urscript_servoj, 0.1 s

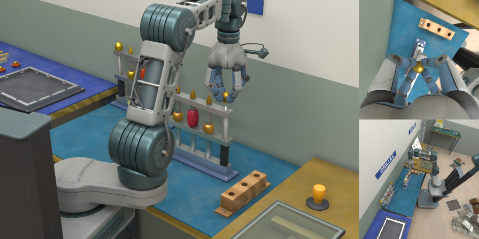R joints 77 -71 18 82 0 81 -147, 498 -201 1061, 0 0 -100, -78 62 0, 21, tips 0 -21 156, 20 0 156, 0 20 157, -21 0 156. Torso joints 583. Base. Camera -829 -721 1709, 80 40 -45, 45 -90 -1
servoj([1.3404, -1.2440, 0.3086, 1.4282, 0.0001, 1.4058, -2.5665])
rq_move(221)
set_thumb([0.000, -0.021, 0.156])
set_index([0.020, 0.000, 0.156])
set_middle([0.000, 0.020, 0.157])
set_ring([-0.021, 0.000, 0.156])
set_torso([0.583])
set_base([0.000, 0.000, 0.0000])

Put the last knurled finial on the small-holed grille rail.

servoj([1.3487, -1.2509, 0.2997, 1.4401, -0.0017, 1.4024, -2.6447])
rq_move(245)
set_thumb([0.000, -0.002, 0.145])
set_index([-0.010, 0.000, 0.138])
set_middle([0.000, -0.011, 0.137])
set_ring([0.009, 0.000, 0.138])
set_base([0.000, 0.000, 0.0001])
